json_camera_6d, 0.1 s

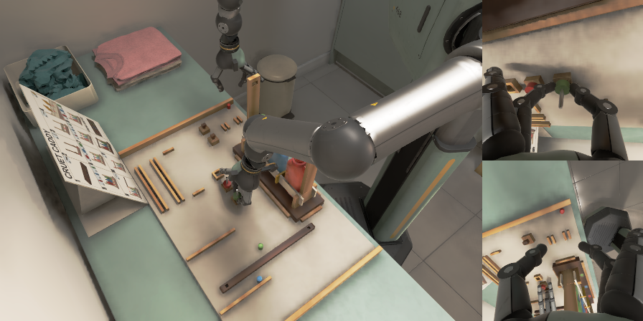R -34 -255 1183, 0 61 80, 94 -27 20, 51, tips 0 -35 145, 23 100 132, 0 34 147, -23 102 129. L -9 104 1059, -24 59 77, 33 80 -51, 18, tips 0 19 144, 23 -94 137, 0 -17 146, -23 -93 137. Base. Camera 949, -1 -60 -80
{"right": {"position": [-0.034, -0.255, 1.183], "rotation": [-0.339, -0.748, 0.570, 0.941, -0.271, 0.203], "gripper": 0.051, "thumb": [0.000, -0.035, 0.145], "index": [0.023, 0.100, 0.132], "middle": [0.000, 0.034, 0.147], "ring": [-0.023, 0.102, 0.129]}, "left": {"position": [-0.009, 0.104, 1.059], "rotation": [0.915, -0.135, 0.381, 0.328, 0.798, -0.506], "gripper": 0.018, "thumb": [0.000, 0.019, 0.144], "index": [0.023, -0.094, 0.137], "middle": [0.000, -0.017, 0.146], "ring": [-0.023, -0.093, 0.137]}, "base": [0.000, 0.000, 0.000]}

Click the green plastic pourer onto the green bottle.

{"right": {"position": [-0.034, -0.255, 1.183], "rotation": [-0.339, -0.748, 0.571, 0.941, -0.271, 0.203], "gripper": 0.051, "thumb": [0.000, -0.035, 0.145], "index": [0.023, 0.103, 0.128], "middle": [0.000, 0.034, 0.147], "ring": [-0.023, 0.103, 0.129]}, "left": {"position": [-0.009, 0.098, 1.051], "rotation": [0.915, -0.134, 0.381, 0.328, 0.798, -0.506], "gripper": 0.003, "thumb": [0.000, -0.003, 0.135], "index": [0.023, -0.091, 0.139], "middle": [0.000, 0.017, 0.128], "ring": [-0.023, -0.090, 0.139]}, "base": [0.000, 0.000, 0.000]}
